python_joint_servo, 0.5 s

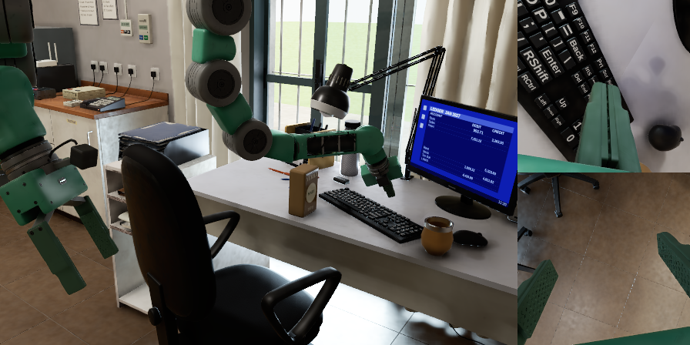R joints 23 -54 32 141 160 121 -98, 280 -257 1012, 43 22 -88, 63 -77 12, 104. L joints 69 -6 24 70 12 -64 -107, 191 783 785, 12 54 -83, 82 41 39, 0. Torso joints 355. Camera 819 -517 1332, -64 70 -32, 73 68 1
right.servo_j([0.395, -0.948, 0.552, 2.458, 2.797, 2.111, -1.717])
right.gripper.move(0.104)
left.servo_j([1.200, -0.101, 0.422, 1.221, 0.203, -1.121, -1.874])
left.gripper.move(0.000)
torso.move(0.355)

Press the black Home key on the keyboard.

right.servo_j([0.394, -0.948, 0.552, 2.458, 2.797, 2.109, -1.716])
left.servo_j([1.228, -0.043, 0.369, 1.140, 0.280, -1.013, -2.106])
